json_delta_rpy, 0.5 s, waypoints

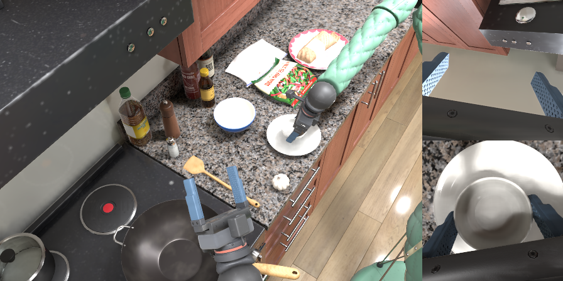R 595 -280 53, 36 -2 -93, -7 -100 -1, 89. L 682 283 550, 43 -69 58, 43 72 54, 110. Camera 504 673 1212, 25 -57 -79, -95 -30 -8

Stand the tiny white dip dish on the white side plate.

{"right": {"position": {"x": -2.1, "y": -0.9, "z": -4.0}, "rotation": {"roll": -0.2, "pitch": 0.1, "yaw": 0.0}, "grip": 0.70}, "left": {"position": {"x": 1.1, "y": -0.2, "z": -1.1}, "rotation": {"roll": 0.1, "pitch": 0.4, "yaw": -0.2}}}
